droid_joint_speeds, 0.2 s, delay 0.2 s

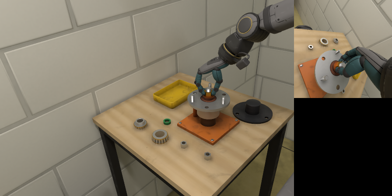R joints -24 -6 -25 124 24 31 -42, 447 40 129, -1 0 -100, 92 39 -1, 16, tips 15 25 104, 20 54 104, 5 55 105. Torso joints 450. Base. Camera 67 562 504, 69 -52 -51, -65 -75 -12

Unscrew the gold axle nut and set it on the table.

[0.37, 0.91, 0.07, -0.98, 0.19, 1.69, -1.78, 0.99, 0.000, 0.000, 0.000, 0.000, 0.000, 0.000, 0.000, 0.000, 0.000, 0.000, 0.000, 0.000, 0.00]
